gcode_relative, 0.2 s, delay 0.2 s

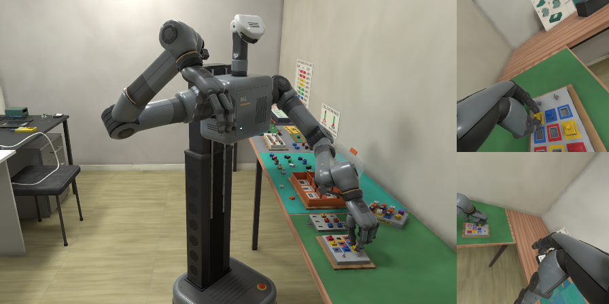R 353 -459 434, 0 0 -100, 100 0 0, 96, tips 17 -13 122, 29 106 123, 6 107 125, -18 107 121. L 636 -112 38, 3 -3 -100, -92 40 -4, 2, tips 17 -33 124, 25 -59 125, 6 -44 68, -13 -41 61. Base. Camera 918 -1036 644, -62 71 -34, 74 67 2

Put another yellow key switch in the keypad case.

T2 G91 G1 X0.0 Y0.0 Z0.0 A0.0 B0.0 C0.0 S0.1
